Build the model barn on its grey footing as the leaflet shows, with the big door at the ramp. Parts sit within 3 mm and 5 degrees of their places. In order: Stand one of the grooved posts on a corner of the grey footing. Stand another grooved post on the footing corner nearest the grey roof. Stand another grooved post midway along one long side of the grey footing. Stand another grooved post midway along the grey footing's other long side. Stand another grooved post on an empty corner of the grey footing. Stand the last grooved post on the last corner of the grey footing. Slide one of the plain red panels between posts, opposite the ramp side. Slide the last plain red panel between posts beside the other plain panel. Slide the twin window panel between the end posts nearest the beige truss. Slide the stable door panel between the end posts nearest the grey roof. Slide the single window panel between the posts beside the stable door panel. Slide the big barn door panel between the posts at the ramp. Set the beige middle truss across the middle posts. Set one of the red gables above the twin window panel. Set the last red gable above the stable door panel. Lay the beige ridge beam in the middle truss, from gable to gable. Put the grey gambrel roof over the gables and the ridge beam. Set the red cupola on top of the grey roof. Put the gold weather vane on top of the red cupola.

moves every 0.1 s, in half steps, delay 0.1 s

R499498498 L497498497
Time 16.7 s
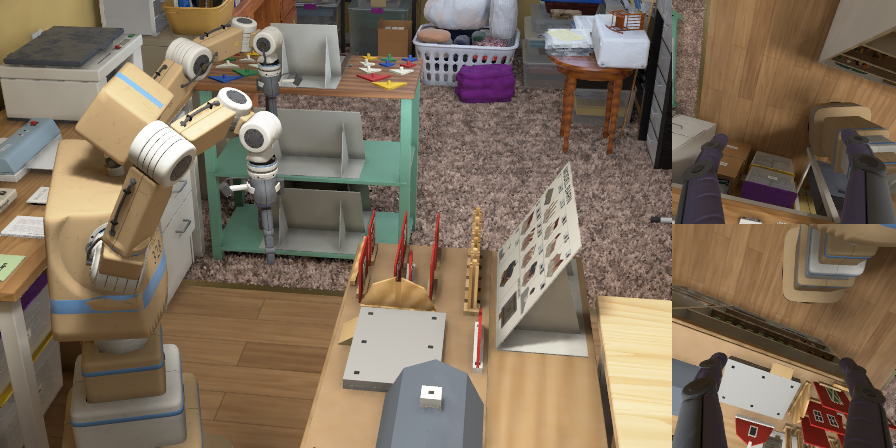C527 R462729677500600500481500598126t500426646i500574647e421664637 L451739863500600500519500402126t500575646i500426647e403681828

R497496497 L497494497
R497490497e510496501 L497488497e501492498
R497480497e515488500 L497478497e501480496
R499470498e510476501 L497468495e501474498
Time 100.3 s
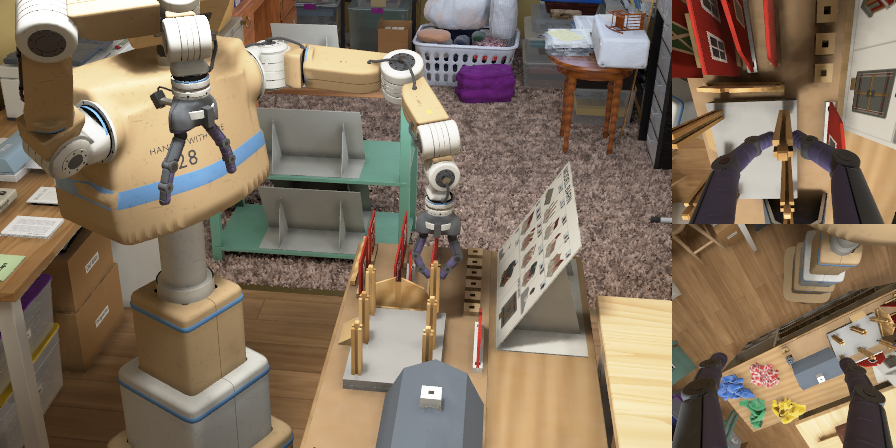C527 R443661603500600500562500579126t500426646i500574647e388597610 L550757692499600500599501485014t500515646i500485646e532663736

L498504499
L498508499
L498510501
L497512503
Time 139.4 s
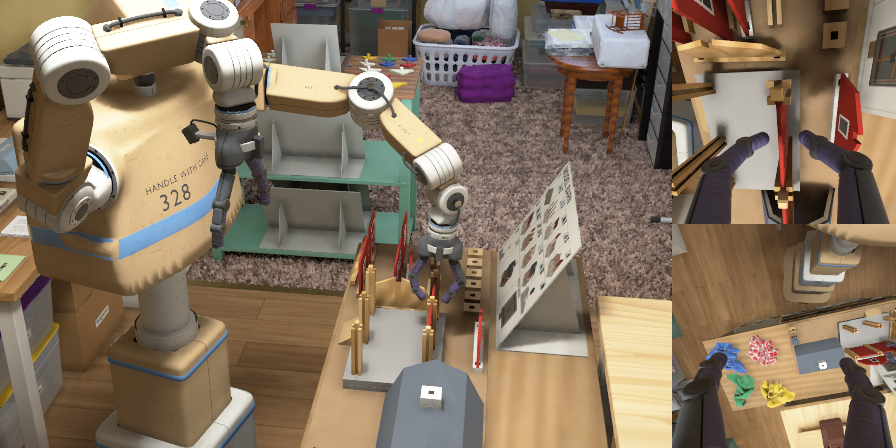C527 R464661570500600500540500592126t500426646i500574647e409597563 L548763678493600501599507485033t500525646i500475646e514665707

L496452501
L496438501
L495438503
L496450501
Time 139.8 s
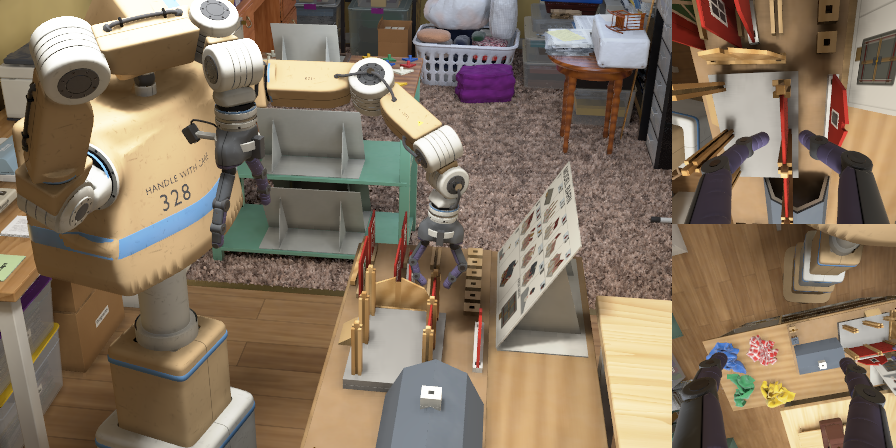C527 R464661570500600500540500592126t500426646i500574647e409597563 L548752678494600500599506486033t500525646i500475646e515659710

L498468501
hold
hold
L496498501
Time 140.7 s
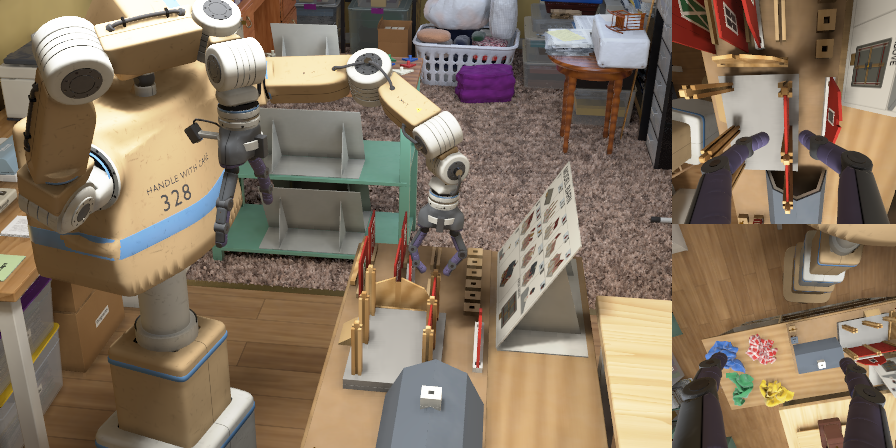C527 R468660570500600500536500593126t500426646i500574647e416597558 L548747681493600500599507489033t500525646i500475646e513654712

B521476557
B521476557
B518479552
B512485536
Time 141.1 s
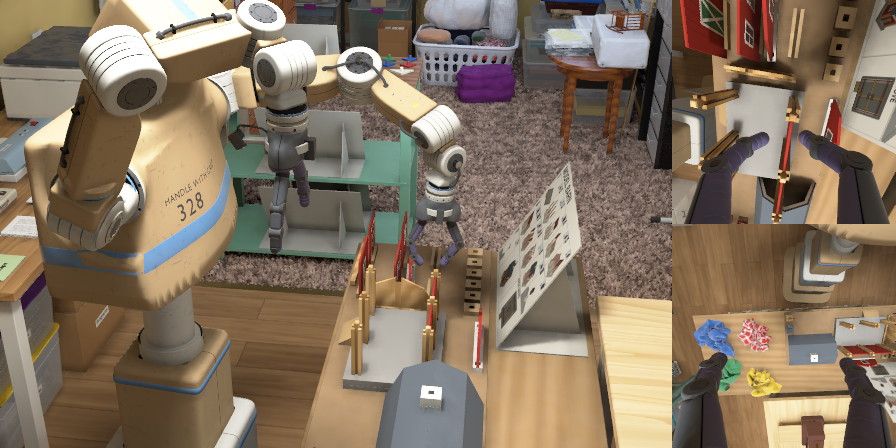C527 R485661567500600500522500598126t500426646i500574647e432597550 L547747690493600499600507504033t500525646i500475646e508654715

B507492519
hold
hold
hold
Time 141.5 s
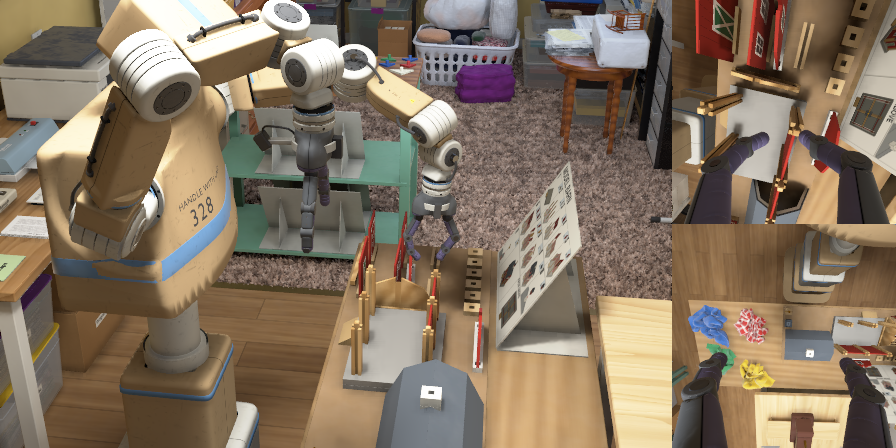C527 R492661568500600500515500599126t500426646i500574647e440597547 L546747694493600499599507511033t500525646i500475646e505654718

hold
hold
hold
hold
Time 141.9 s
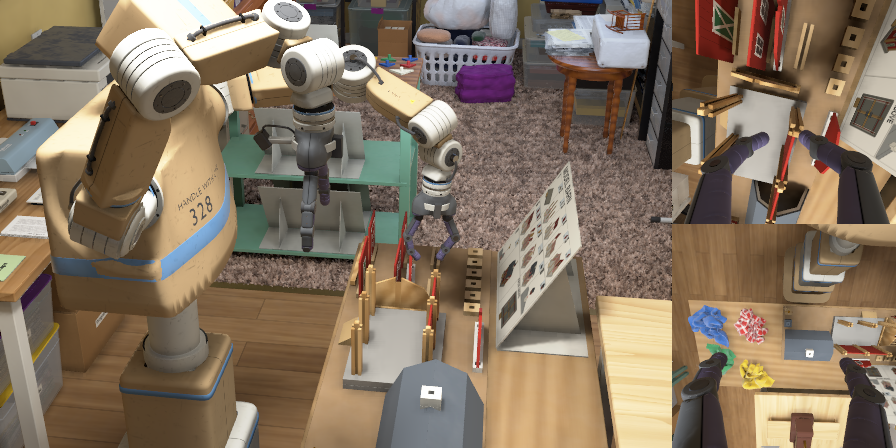C527 R492661568500600500515500599126t500426646i500574647e440597547 L546747694493600499599507511033t500525646i500475646e505654717

hold
L488504519500504500500
L479512542501508498500
L471518562501512498500
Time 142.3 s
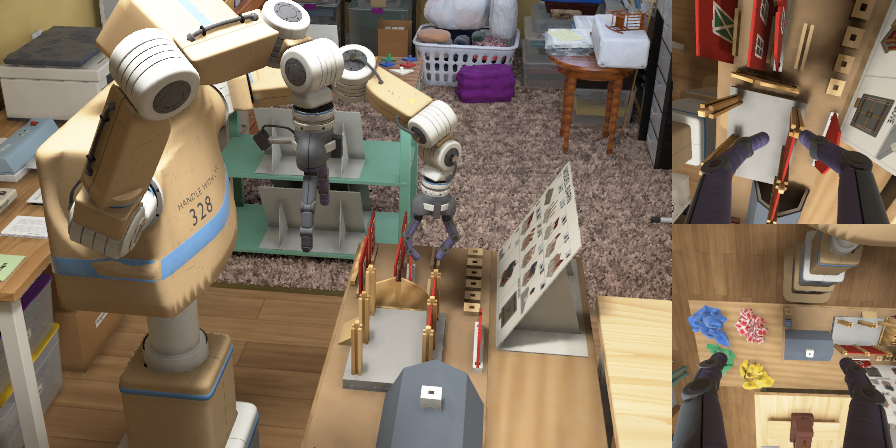C527 R492661568500600500515500599126t500426646i500574647e440597547 L545747696493600499599507510033t500525646i500475646e505654719

L467522578501516498500
L463524583500516500500e479516571
L463524583500516500500
L465524582501516498500
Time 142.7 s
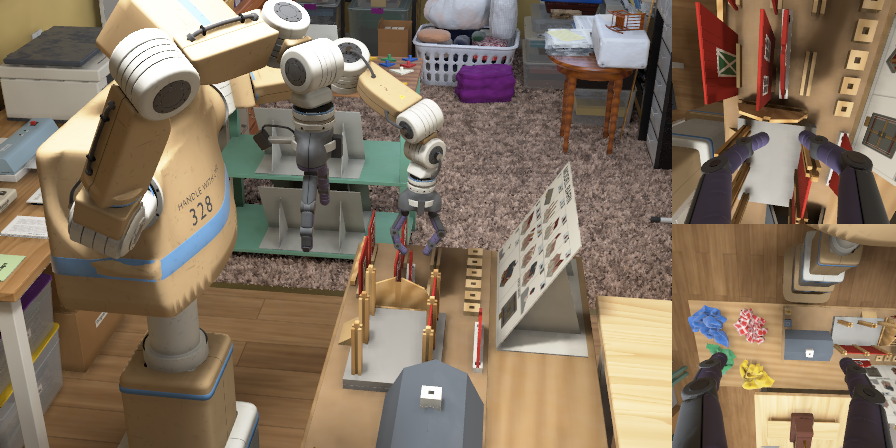C527 R492661568500600500515500599126t500426646i500574647e440597547 L539753711494600500600506499033t500525646i500475646e501656734

L465524577501516498500e470520560
L471518562501514498500e475520549
L479510542501508498500
L487502521500504500500
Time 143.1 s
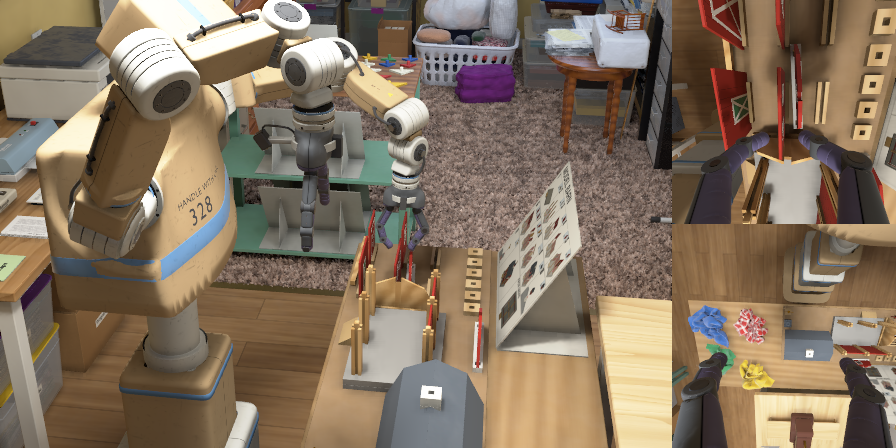C527 R492661568500600500515500599126t500426646i500574647e440597547 L533758727495600500599505488033t500525646i500475646e494659747

hold
hold
hold
hold
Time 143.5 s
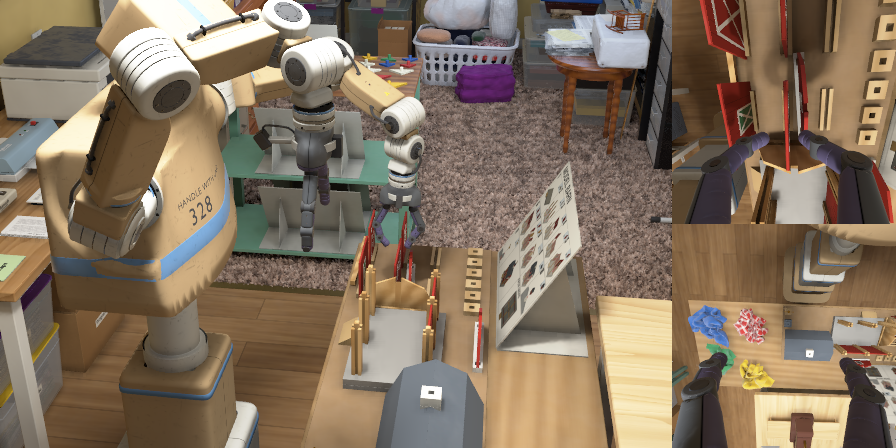C527 R492661568500600500515500599126t500426646i500574647e440597547 L531759730495600500599505486033t500525646i500475646e493659749

hold
L499496498
hold
hold
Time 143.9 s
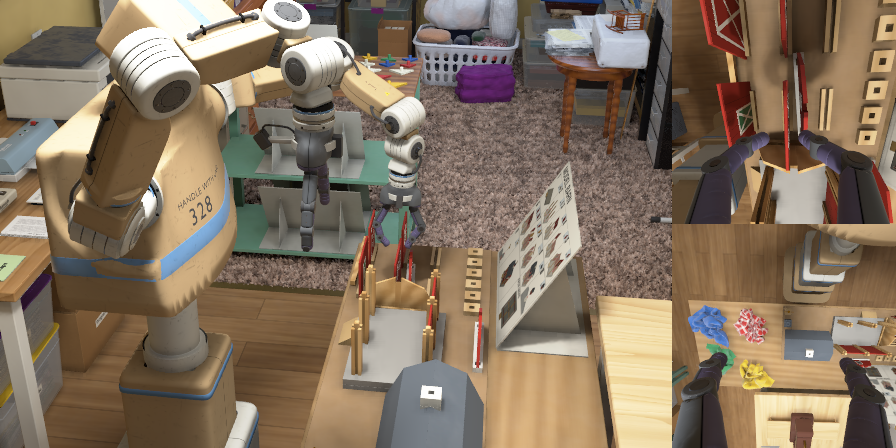C527 R492661568500600500515500599126t500426646i500574647e440597547 L531759730495600500599505486033t500525646i500475646e493659749

hold
L499510498t500496500i500504500
L501524498
L500528500t500496500
L498522499t500496500i500504500
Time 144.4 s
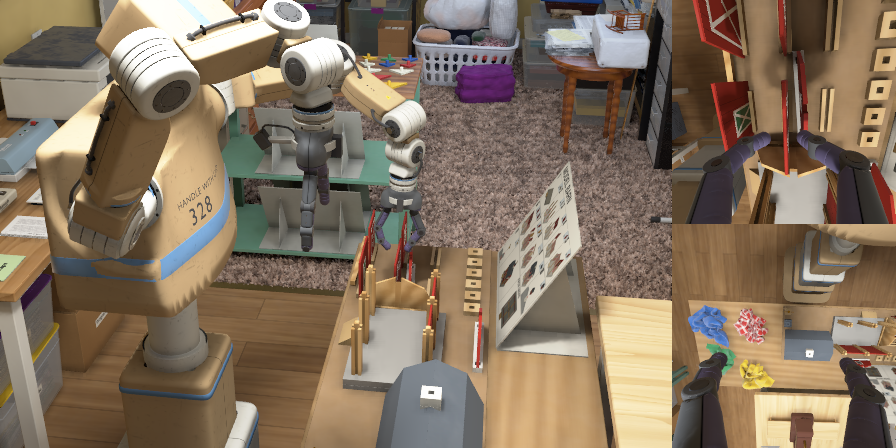C527 R492661568500600500515500599126t500426646i500574647e440597547 L532762730495600500599505486028t500522646i500478646e494661748

L498512499t500496500i500504500
Lt500496500i500504500
Lt500496500i500504500
L497496497502500501500t500496501i500504501
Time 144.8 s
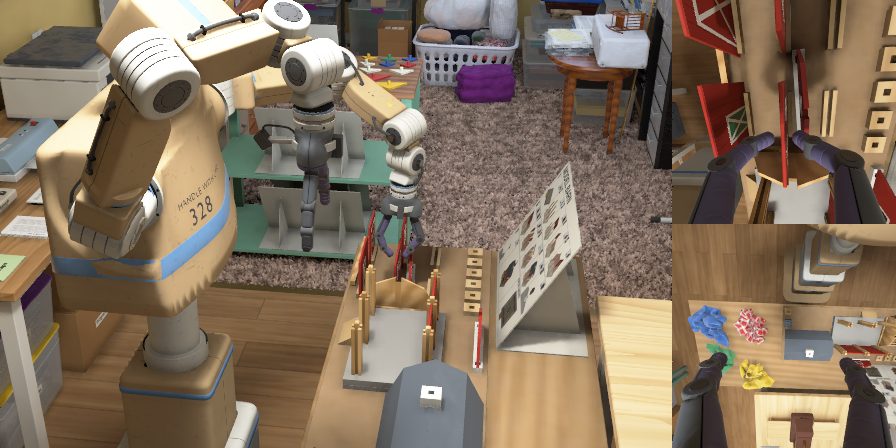C527 R492661568500600500515500599126t500426646i500574647e440597547 L532766730495600500599505486019t500517646i500482646e494663747

Lt500496500i500504500
Lt500496500i500505500
Lt500495500i500505500
Lt500496500i500505500
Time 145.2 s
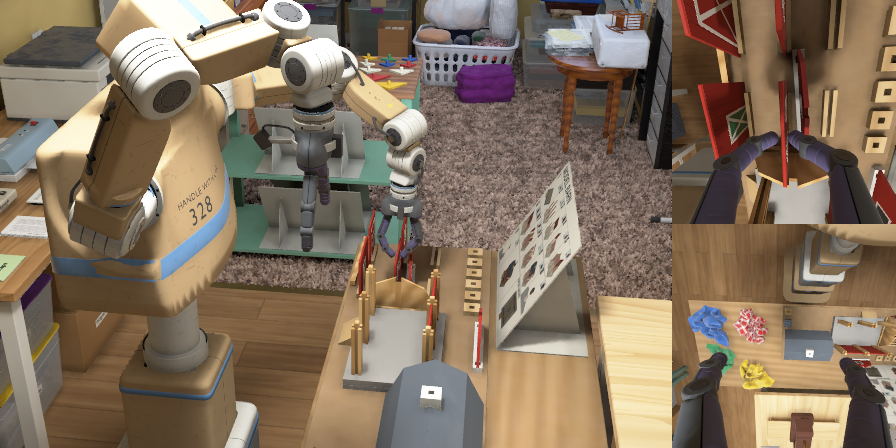C527 R492661568500600500515500599126t500426646i500574647e440597547 L532765730495600501599506486008t500512646i500487647e495663747

Lt500495500i500505500
Lt500497500i500503500
Lt500492496i500512494
Lt500484491i500525486
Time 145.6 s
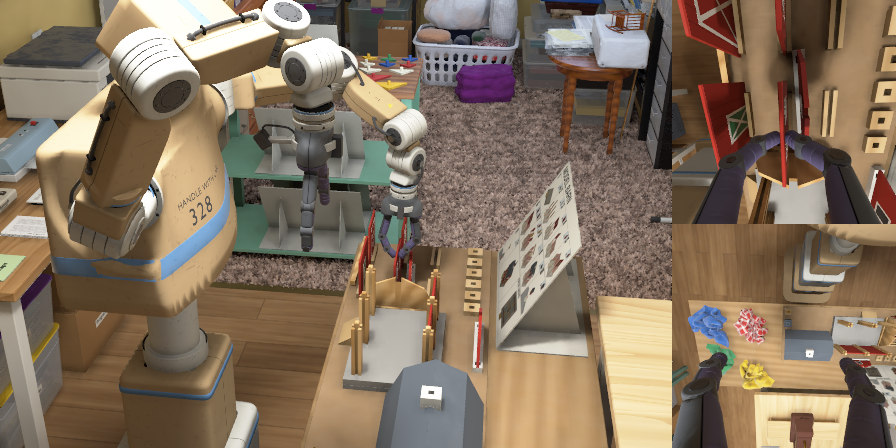C527 R492661568500600500515500599126t500426646i500574647e440597547 L532765730495600501599505486002t500508647i500490647e495663747

Lt500478487i500533479
Lt500479488
hold
L498492499
L498474499
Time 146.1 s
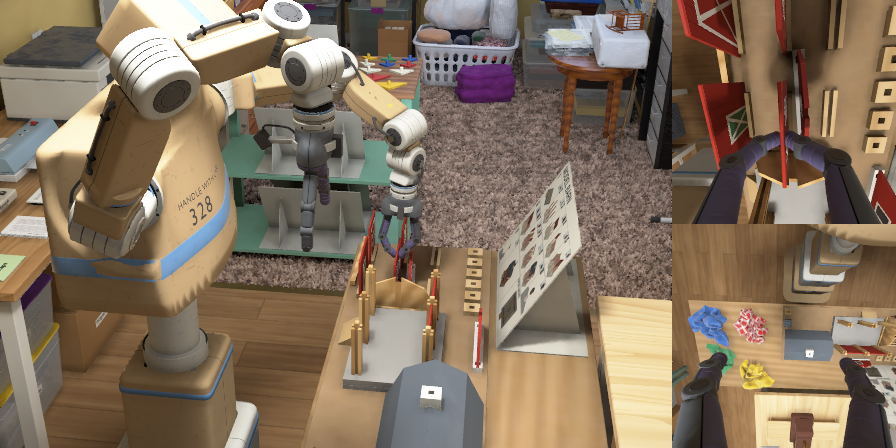C527 R492661568500600500515500599126t500426646i500574647e440597547 L532765730495600501599506486000t500507645i500492646e495663747

L497452497
L496432493500496500500
L497420491500492500500
L497412489500486500500
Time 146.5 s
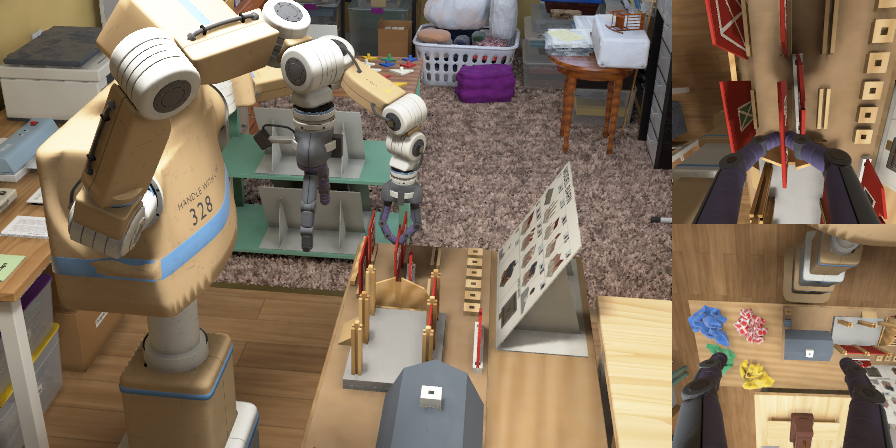C527 R492661568500600500515500599126t500426646i500574647e440597547 L532755730495600501599505488000t500507645i500492646e493659749

L499406483500480500500
L499418477499472502500e501458490
L496438472499468502500e506458481
L496452470499466502500e508470479
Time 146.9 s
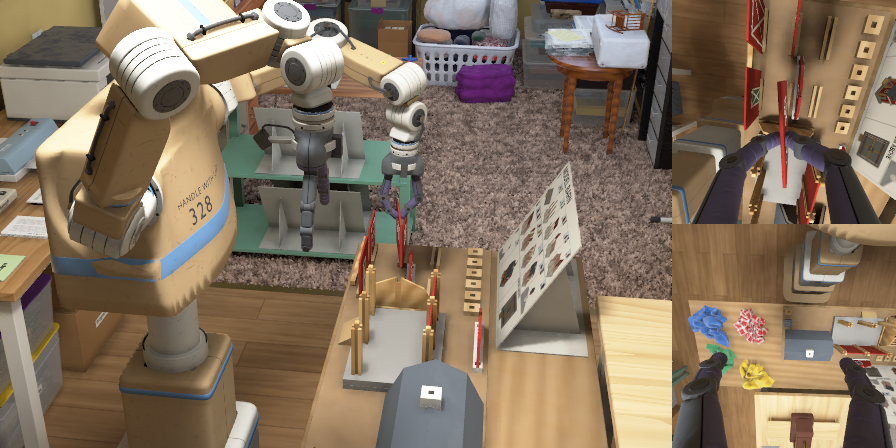C527 R492661568500600500515500599126t500426646i500574647e440597547 L532737726495600500600505505000t500507645i500492646e491650750

L496464470501464502500e508478479
L498474470499464502500e508480479
L498480470500464500500
L496482470500464500500
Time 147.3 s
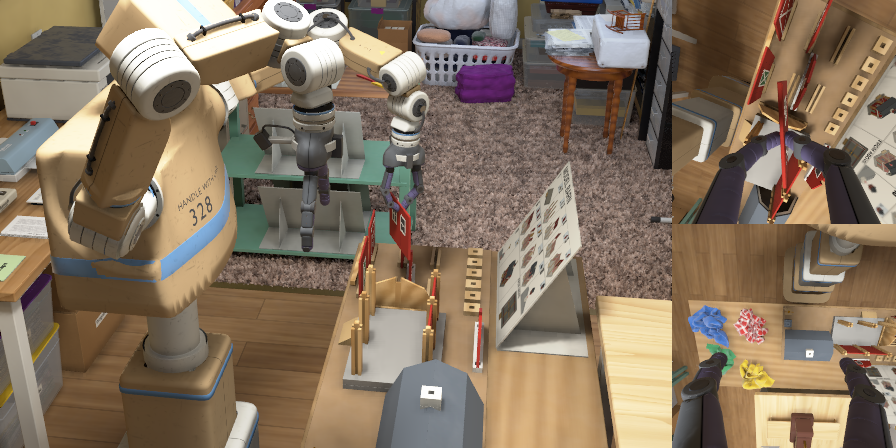C527 R492661568500600500515500599126t500426646i500574647e440597547 L532730720495600498595505532000t500507645i500492646e492643747

L496484470500464500500e509492484
L498486470499464502500e508484479
L498488470500464500500
L496488470500464500500
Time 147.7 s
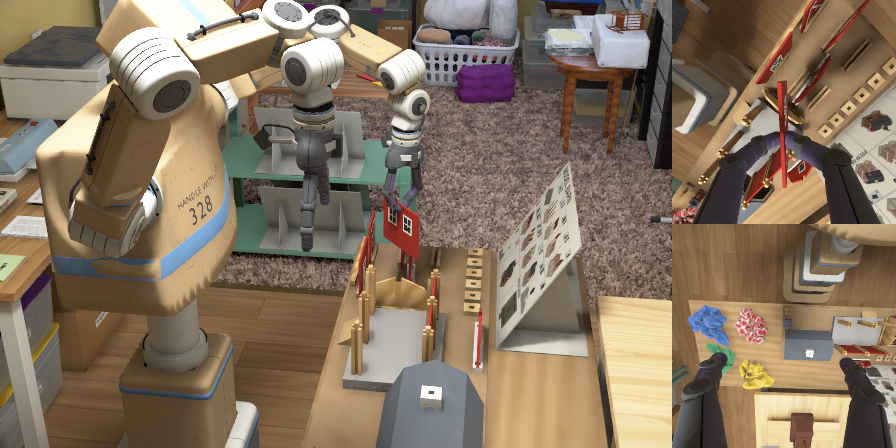C527 R492661568500600500515500599126t500426646i500574647e440597547 L532728713495600497582506556000t500507645i500492646e493641744

L496488470498464499500
L496488470498464499500e507492483
L496488470500464500500e509488478
L498488470500464500500e508492479
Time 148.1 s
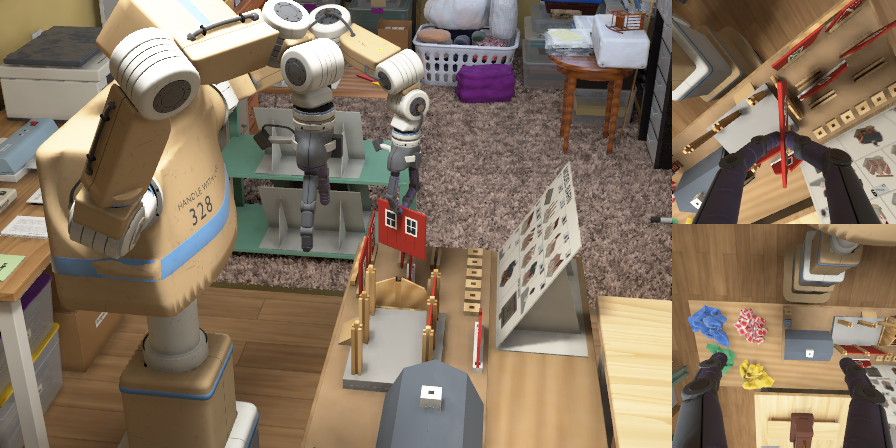C527 R492661568500600500515500599126t500426646i500574647e440597547 L532726707497600496564505577000t500507645i500492646e494640742

L498490470498464499500e509500484
L496492470500464500500e509502484
L496492472500464500500e510500482
L496494470498464499500e508496481
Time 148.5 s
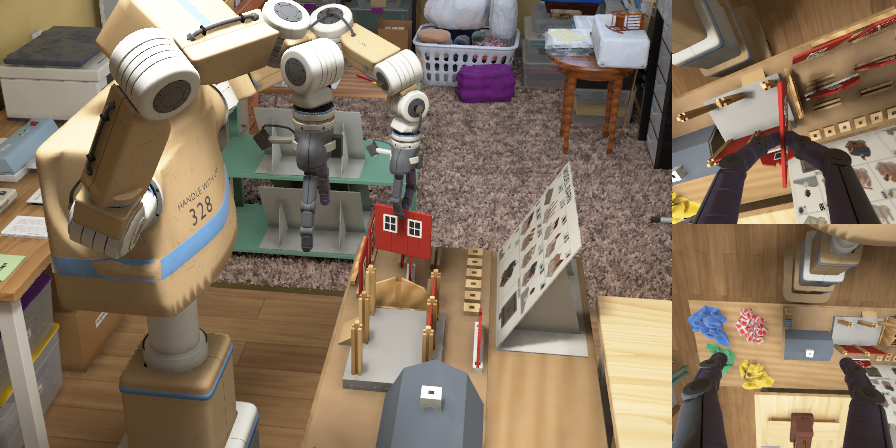C527 R492661568500600500515500599126t500426646i500574647e440597547 L532725701498600495541505591000t500507645i500492646e495639739

L498496472498466499500e508494479
L498502479500470500500e510502482
L497508482500478500500e508506486
L497510491500488500500
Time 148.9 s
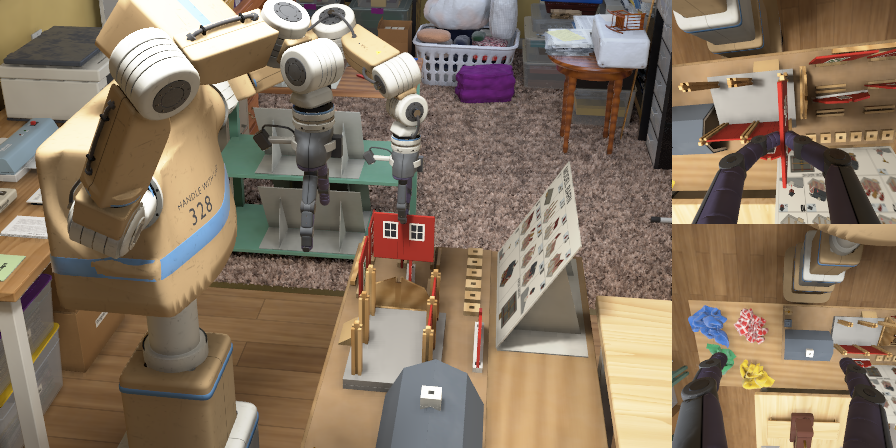C527 R492661568500600500515500599126t500426646i500574647e440597547 L533725695499600494518506598000t500507645i500492646e497638736

L497508497
L496506499
hold
L498498499
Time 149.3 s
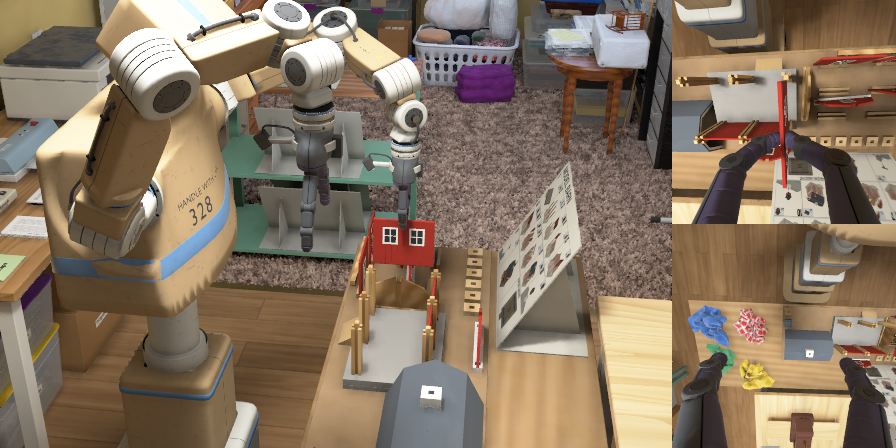C527 R492661568500600500515500599126t500426646i500574647e440597547 L532727694499600494514506599000t500507645i500492646e497640735

L498498499
hold
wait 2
L498500501
L498504501
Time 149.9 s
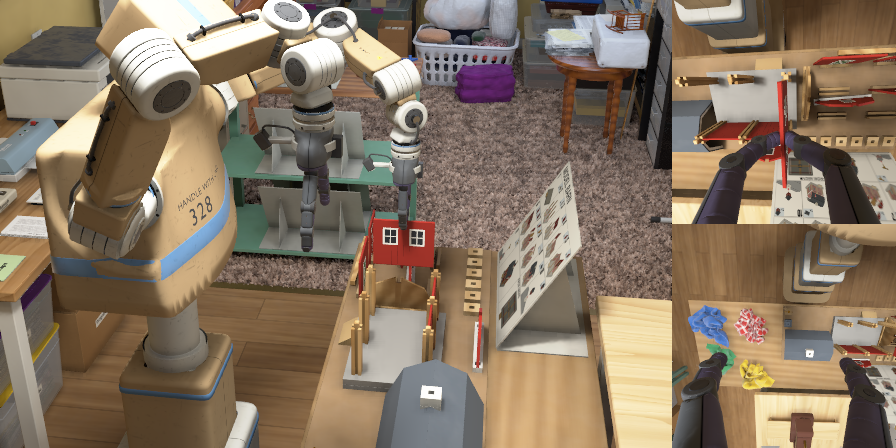C527 R492661568500600500515500599126t500426646i500574647e440597547 L533728694499600494515506599000t500507645i500492646e497640735

L498510501
L498514499
L498514499
L498514499
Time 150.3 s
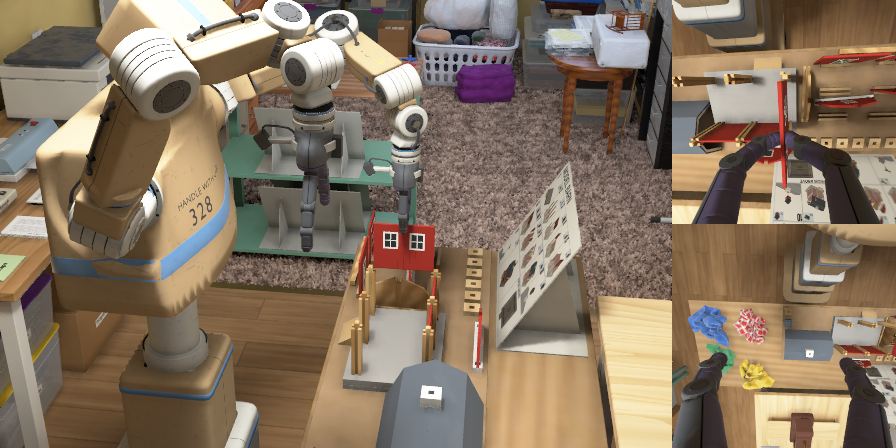C527 R492661568500600500515500599126t500426646i500574647e440597547 L533731695499600494515506599000t500507645i500492646e498641735

L496516499498498499500
L496514499
L496506499500500500500
L498500499
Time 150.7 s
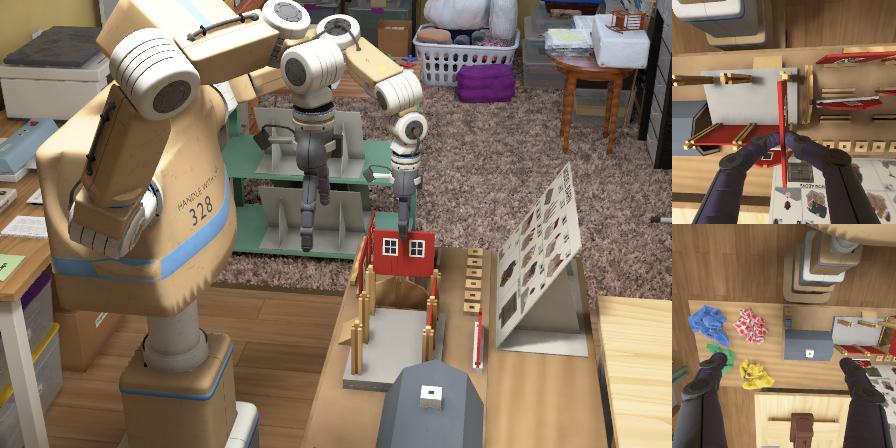C527 R492661568500600500515500599126t500426646i500574647e440597547 L533734695499600494514506599000t500507645i500492646e498644735

hold
hold
L496516499
L496536499
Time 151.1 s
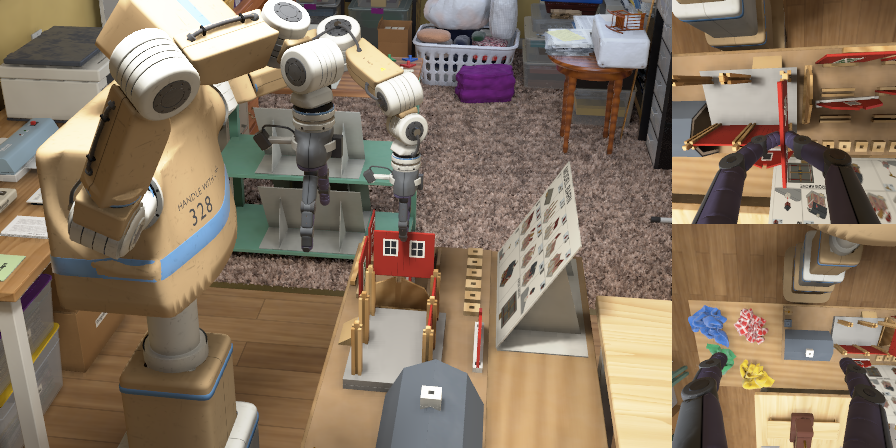C527 R492661568500600500515500599126t500426646i500574647e440597547 L533735695499600494514506599000t500507645i500492646e499644735

L498546501
L498546499
L496548499
L496548499
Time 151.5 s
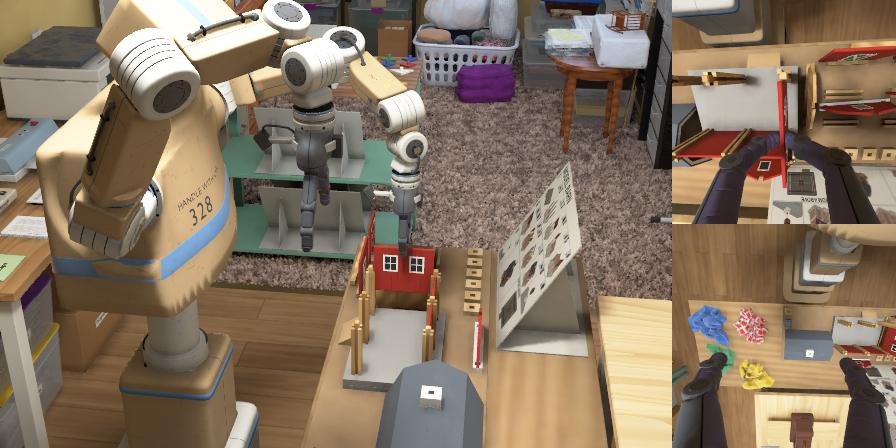C527 R492661568500600500515500599126t500426646i500574647e440597547 L533746695499600494514506599000t500507645i500492646e500650734

L498546499
L496544501
L496532499e505516489
L498522499
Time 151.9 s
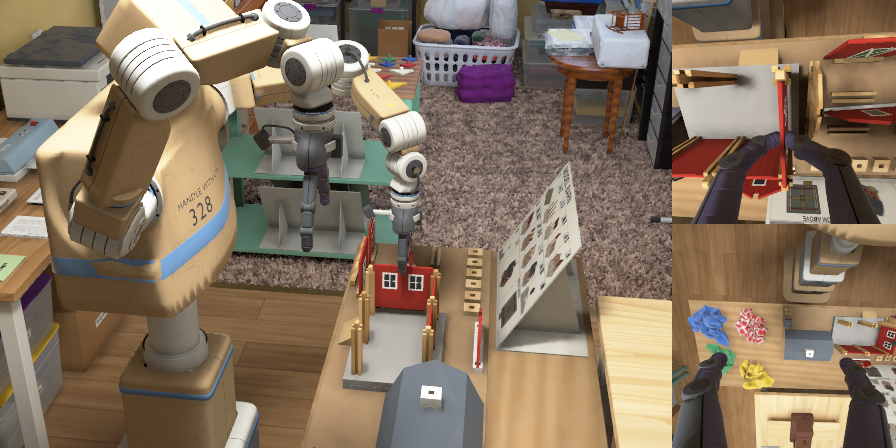C527 R492661568500600500515500599126t500426646i500574647e440597547 L533756695499600494514506599000t500507645i500492646e501657733

L498516499
L496514499
L498508499
hold
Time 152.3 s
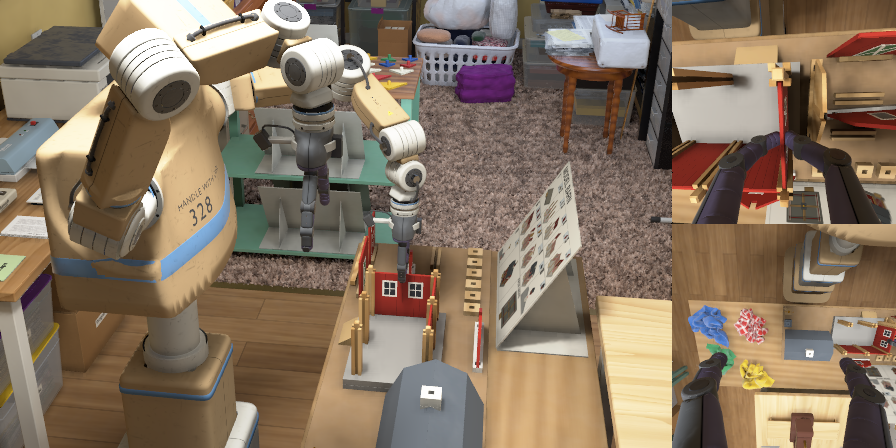C527 R492661568500600500515500599126t500426646i500574647e440597547 L533760695499600494514506599000t500507645i500492646e502659732

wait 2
Lt500489495i500518492
Lt500501500i500501500
Lt500502500i500498500
Lt500504500i500496500
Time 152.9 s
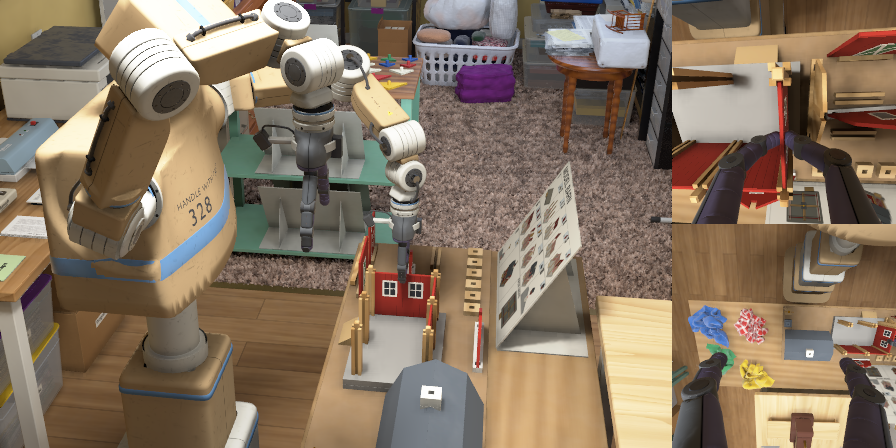C527 R492661568500600500515500599126t500426646i500574647e440597547 L533760694499600494514506599000t500508645i500491646e502659732

Lt500511500i500490500
Lt500517500i500484500
Lt500513500i500488500
Lt500506500i500494500
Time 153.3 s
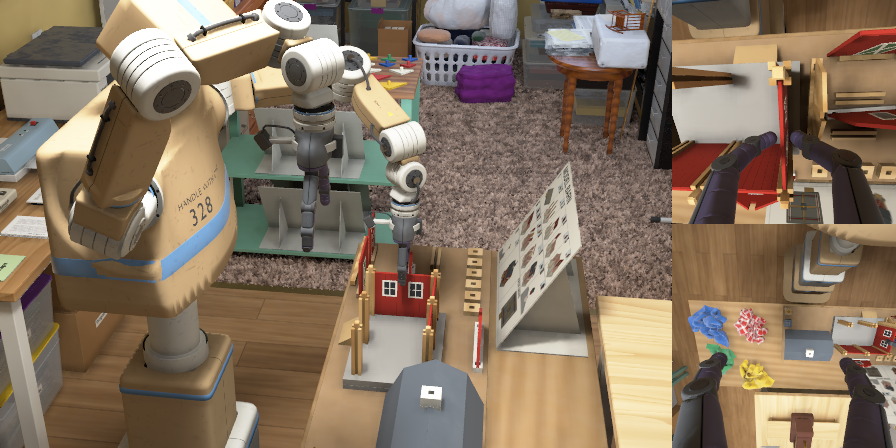C527 R492661568500600500515500599126t500426646i500574647e440597547 L533760695499600494514506599021t500519646i500482647e502659732

hold
hold
hold
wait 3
L496484501500502500500
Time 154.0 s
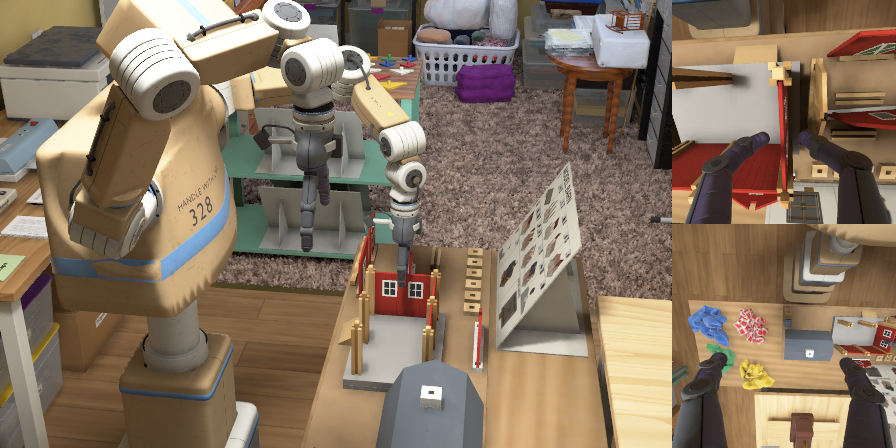C527 R492661568500600500515500599126t500426646i500574647e440597547 L533760695499600494514506599033t500525646i500476647e502659732

L494458505500506500500
L490448512500514500500
L486460521500526500500
L481482528500534500500
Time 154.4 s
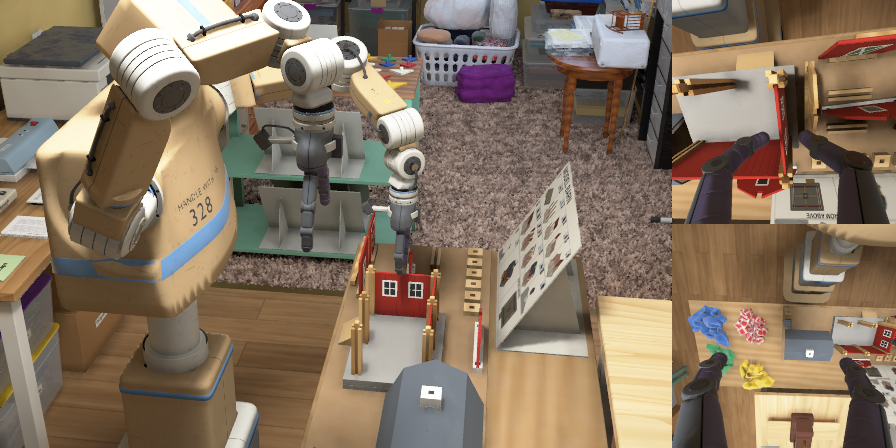C527 R492661568500600500515500599126t500426646i500574647e440597547 L532753696499600494522506597033t500525646i500476647e501655734

L481502530500538500500
L480510532502538501500e493510517
L480504532502538501500e491508522
L480502532500538500500
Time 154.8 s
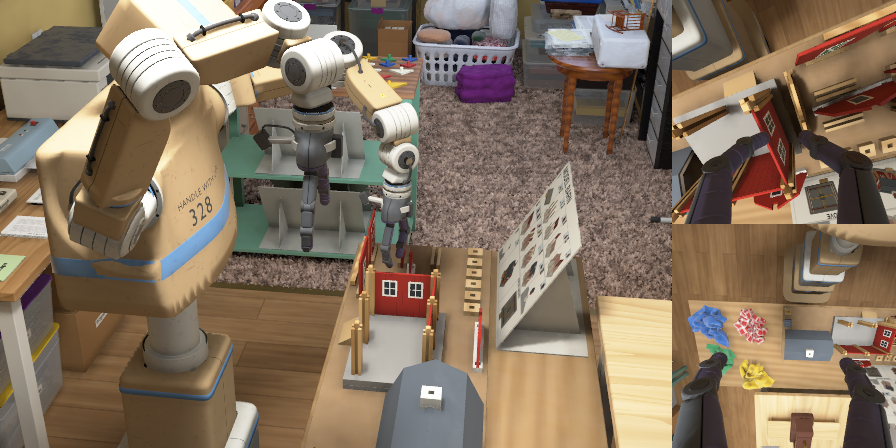C527 R492661568500600500515500599126t500426646i500574647e440597547 L528753703497600495548506588033t500525646i500476647e498654740

L480502532500538500500
L478502531500538500500e487508523
L481502530500538500500e487510523
L480504532502538501500
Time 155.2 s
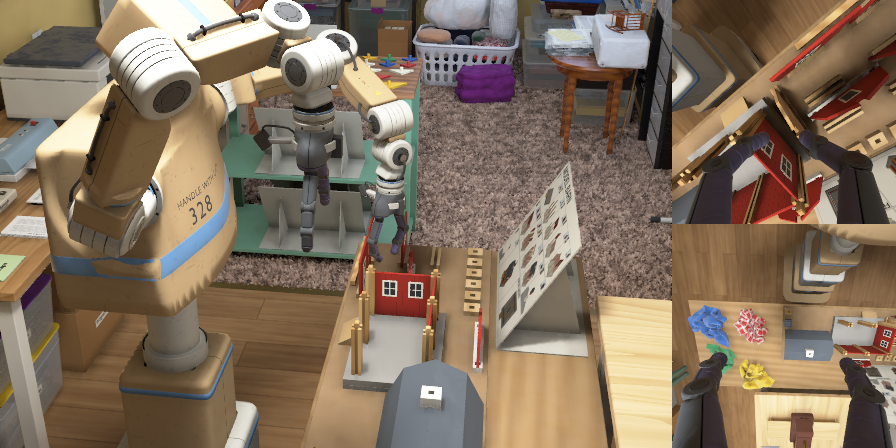C527 R492661568500600500515500599126t500426646i500574647e440597547 L524754710496600495571506570033t500525646i500476647e495654745

L480504532502538499500e488508519
L481504530501536498500e485510523
L479504529500536500500e486508521
L480504532500538500500
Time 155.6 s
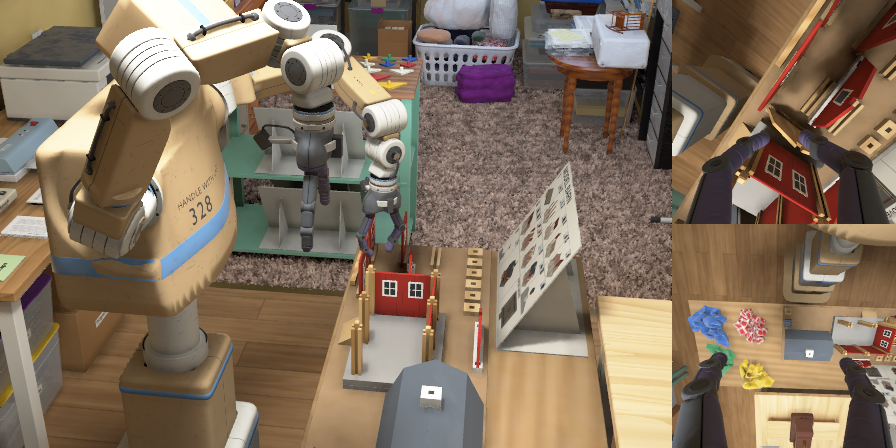C527 R492661568500600500515500599126t500426646i500574647e440597547 L520756717496600497588505547033t500525646i500476647e492656751

L480502532500538500500e484510520
L479502529500538500500e483510522
L478504531501538498500
L481504530502538499500
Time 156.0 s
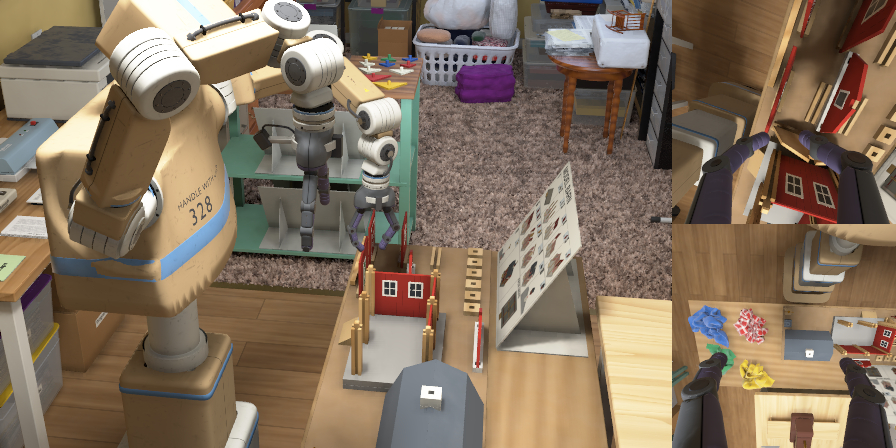C527 R492661568500600500515500599126t500426646i500574647e440597547 L516757725495600498598505520033t500525646i500476647e487658756

L481504530502538501500
L481504528500536500500e482512518
L482502524500530500500e482516518
L487500517500520500500e489506509
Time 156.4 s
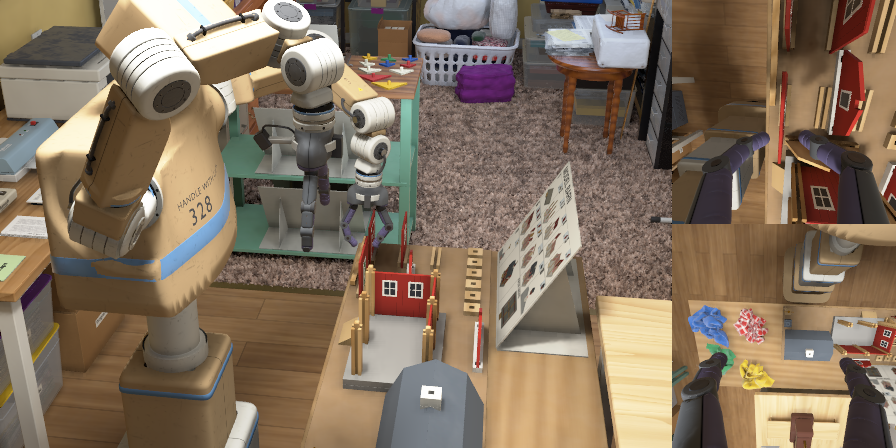C527 R492661568500600500515500599126t500426646i500574647e440597547 L512759732495600500599505490033t500525646i500476647e482660762

L494498507501508498500
hold
hold
hold
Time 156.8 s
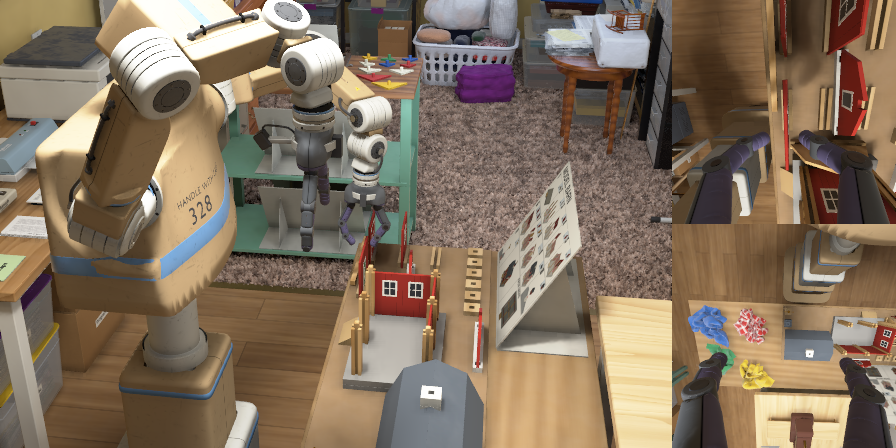C527 R492661568500600500515500599126t500426646i500574647e441597547 L512759733496600501599504486033t500525646i500476647e481660762

L498514499t500496500i500505500
L498532499
L500538500500500500500t500496500i500505500
L500532500t500496500i500505500
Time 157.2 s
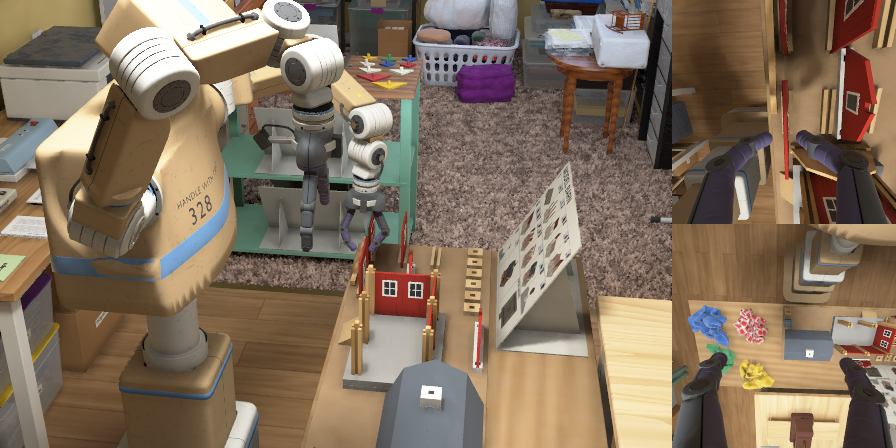C527 R492661568500600500515500599126t500426646i500574647e441597547 L512764733495600500599505486026t500522646i500479647e482661761

L498518499500500500500t500496500i500505500
L498504499t500496500i500505500
Lt500496500i500505500
Lt500496500i500505500
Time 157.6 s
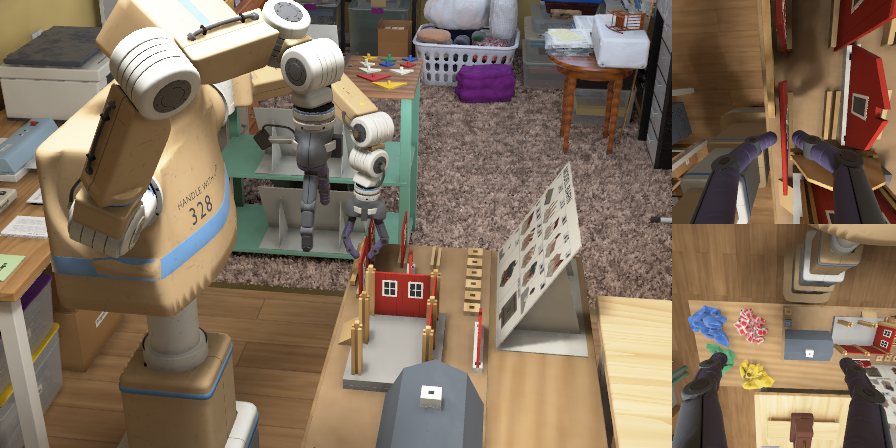C527 R492661568500600500515500599126t500426646i500574647e440597547 L512768733495600500599505486015t500517646i500485647e483664760

Lt500496500i500505500
Lt500496500i500505500
Lt500496500i500505500
Lt500496500i500505500
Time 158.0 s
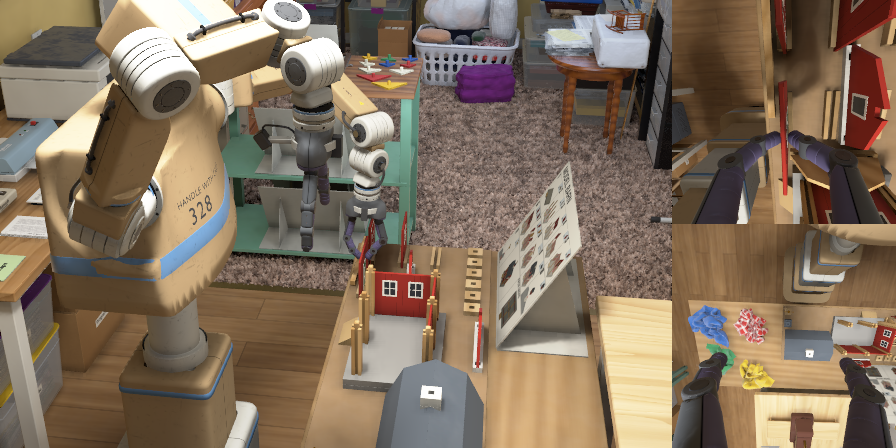C527 R492661568500600500515500599126t500426646i500574647e441597547 L512768733495600500599505486005t500512646i500491647e483664760

Lt500498501i500502500
Lt500493497i500513494
Lt500485492i500525486
Lt500478487i500533478
Li500531479
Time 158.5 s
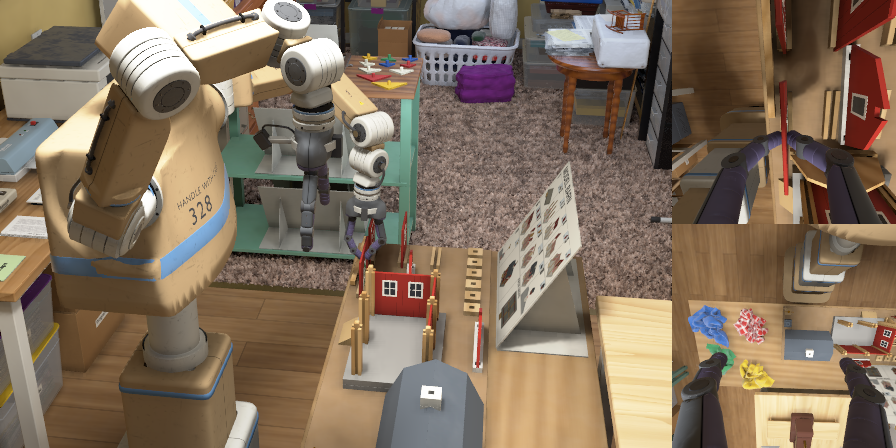C527 R492661568500600500515500599126t500426646i500574647e441597547 L512768733495600500599505486000t500509645i500494646e483664760

Lt500478488i500532479
Lt500479488
L497492497
L497474497
L498454499
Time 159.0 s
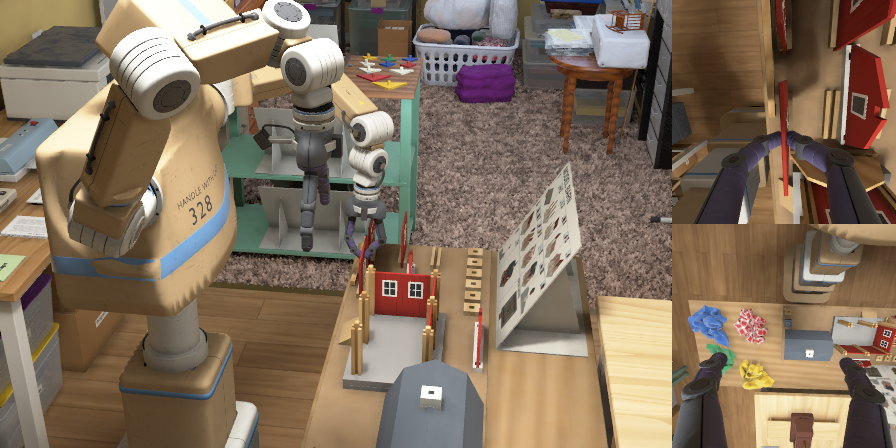C527 R492661568500600500515500599126t500426646i500574647e441597547 L512767733495600500599505486000t500509645i500494646e483664760

L498444499
L497438497
L498432493
L500428487501496502500
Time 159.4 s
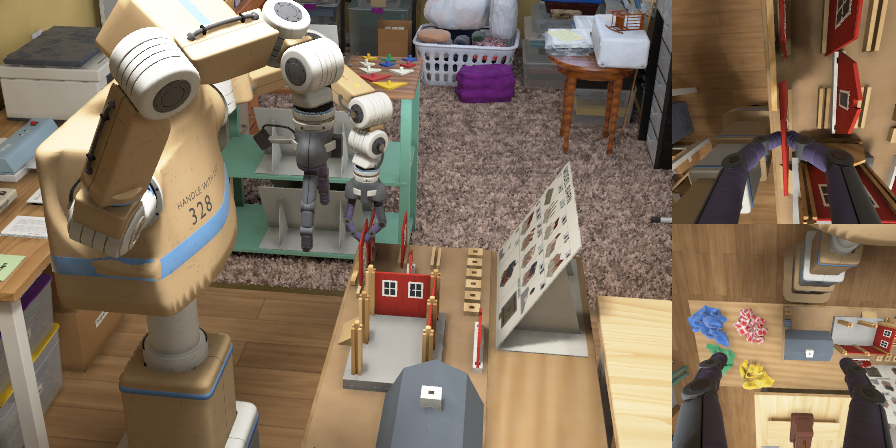C527 R492661568500600500515500599126t500426646i500574647e440597547 L512755733495600500599505486000t500509645i500494646e481659763

L500422477501488502500
L503418463500482500500e511454483
L505412449500476500500e520434468
L506412439501472502500e525430459
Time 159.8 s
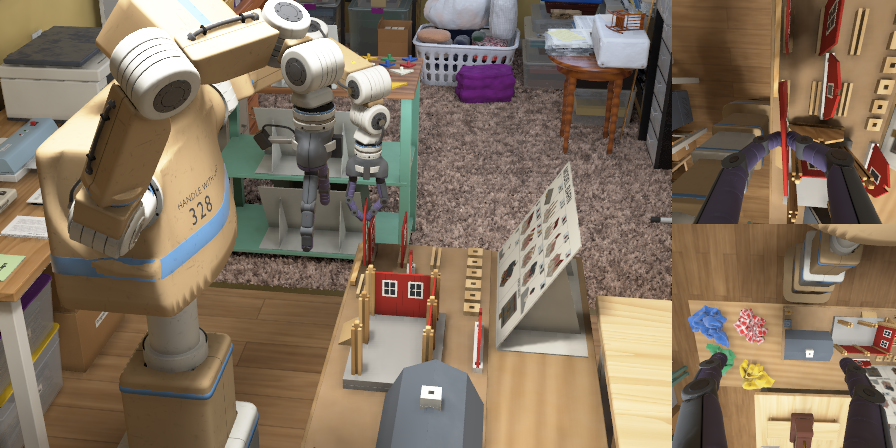C527 R492661568500600500515500599126t500426646i500574647e441597547 L513739727496600500600504496000t500509645i500494646e480652762

L507424427501466502500e530434448
L506448423499464502500e533452445
L507480419499462502500e537474446
L507506419499462502500
